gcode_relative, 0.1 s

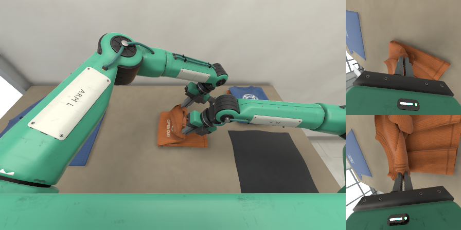R 437 -56 896, 9 56 -83, 0 -83 -56, 6. L 589 -59 893, -4 56 -83, 0 -83 -56, 4. Base. Head 0 52. Camera 131 -2 1407, 61 0 -79, 0 -100 0

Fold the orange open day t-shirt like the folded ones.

T1 G91 G1 X-0.4 Y-6.4 Z-10.4 A1.7 B0.0 C0.0 S6.9
T2 G91 G1 X-0.3 Y-6.8 Z-10.1 A1.7 B0.1 C0.0 S6.5
